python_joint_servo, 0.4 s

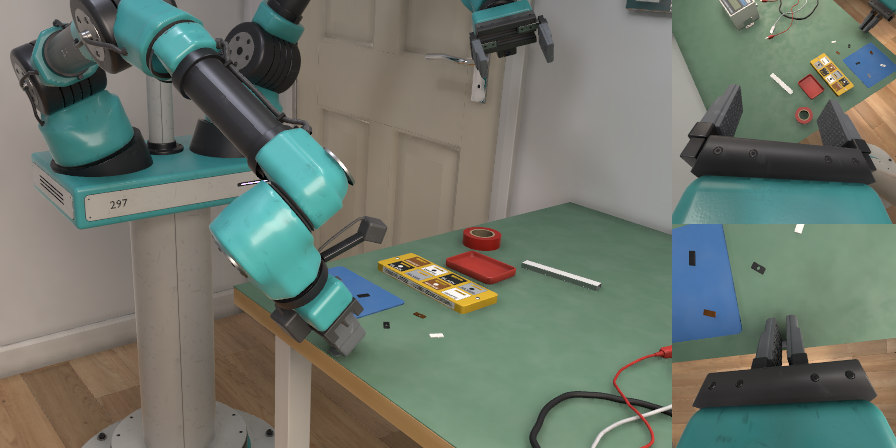R joints -1 69 52 21 61 80, 796 -126 21, -1 62 -79, 100 1 0, 10. L joints 13 15 107 66 23 57, 604 337 299, 76 -39 -52, -58 -77 -27, 94. Camera 1426 -602 442, -76 55 -34, 58 81 3
right.servo_j([-0.020, 1.199, 0.912, 0.361, 1.063, 1.396])
right.gripper.move(0.010)
left.servo_j([0.228, 0.254, 1.873, 1.153, 0.401, 0.991])
left.gripper.move(0.094)

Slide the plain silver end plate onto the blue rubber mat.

right.servo_j([-0.016, 1.198, 0.911, 0.359, 1.067, 1.393])
